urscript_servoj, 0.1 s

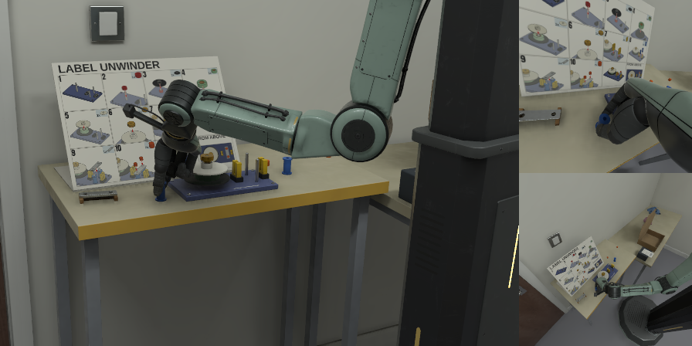R joints -37 2 97 -37 -82 92, 543 199 885, 23 19 -96, 65 -76 1, 6, tips 19 38 149, 21 74 150, 8 52 89, -13 49 80. Torso joints 772. Base. Camera -688 893 1372, 75 -59 -31, -61 -79 4
servoj([-0.6446, 0.0381, 1.6911, -0.6432, -1.4231, 1.6103])
rq_move(242)
set_thumb([0.019, 0.038, 0.149])
set_index([0.021, 0.074, 0.150])
set_middle([0.008, 0.052, 0.089])
set_ring([-0.013, 0.049, 0.080])
set_torso([0.772])
set_base([0.000, 0.000, 0.0000])

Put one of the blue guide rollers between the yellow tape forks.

servoj([-0.6447, 0.0382, 1.6940, -0.6428, -1.4254, 1.6085])
rq_move(255)
set_thumb([0.020, 0.050, 0.145])
set_index([0.023, 0.062, 0.146])
set_middle([0.008, 0.052, 0.085])
set_ring([-0.013, 0.048, 0.076])
set_base([0.000, 0.000, 0.0002])
